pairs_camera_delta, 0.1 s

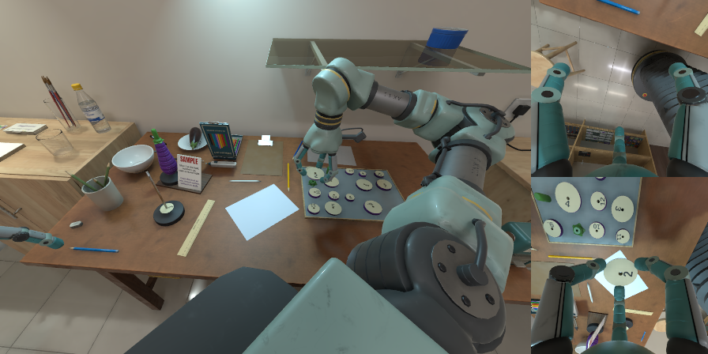R 143 -16 563, 0 72 69, -51 59 -62, 47, tips 0 -30 147, 28 16 146, -27 16 146. L -451 159 324, 0 73 68, 75 -45 48, 142, tips 0 82 147, 71 -41 147, -71 -41 147. Base. Head -41 43. Camera 549, 0 -73 -69

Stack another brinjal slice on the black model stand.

R: position x=-48 y=-9 z=-13 rotation rx=-0.1 ry=-0.1 rz=+0.1 grip=-15 thumb thumb_x=+0 thumb_y=+3 thumb_z=-1 index index_x=-6 index_y=-2 index_z=-2 middle middle_x=+6 middle_y=-2 middle_z=-2 | L: position x=+0 y=+0 z=+0 rotation rx=+0.0 ry=+0.1 rz=-0.1 | base forward=+0 left=+0 turn_left=+0.0
